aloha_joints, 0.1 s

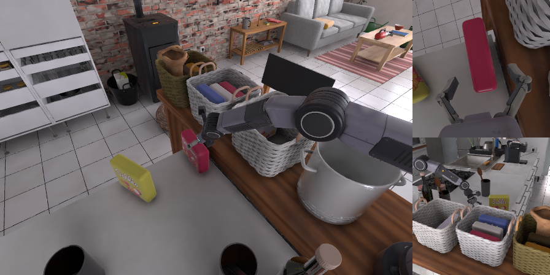R joints 26 80 47 -34 25 48, 610 -349 1071, 35 -44 -83, -73 -68 5, 84. Camera 479 195 1624, 14 -71 -69, -98 -18 -1
[0.451, 1.401, 0.823, -0.598, 0.440, 0.839, 0.92]

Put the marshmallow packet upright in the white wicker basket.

[0.452, 1.399, 0.826, -0.599, 0.439, 0.841, 0.92]
